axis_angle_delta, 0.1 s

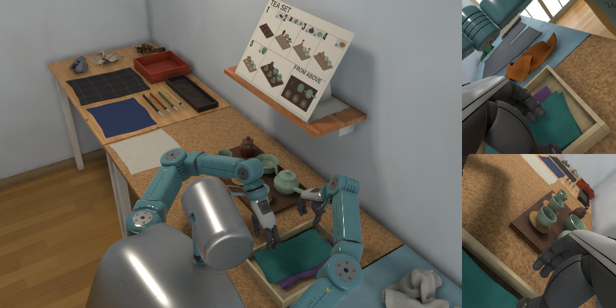R 664 70 85, 0 -1 -100, 8 100 -1, 44, tips 15 17 124, 21 77 125, 4 76 126. L 479 85 84, 0 -2 -100, 8 100 -2, 45, tips 15 -17 125, 21 -76 126, 4 -77 126. Base. Camera -186 -598 1098, 50 64 -59, 79 -61 1

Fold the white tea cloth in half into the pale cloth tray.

right position: 0.0 -0.4 1.7; rotation: -0.75 0.33 0.57 0.1; gripper: 4.4; thumb: 0.0 0.0 0.0; index: 0.0 0.0 0.0; middle: 0.0 0.0 0.0
left position: 0.0 -0.3 1.8; rotation: 1.00 0.02 -0.03 0.6; gripper: 4.5; thumb: 0.0 0.1 0.0; index: 0.0 0.0 0.0; middle: 0.0 0.0 0.0
base: 0.0 0.0 0.0
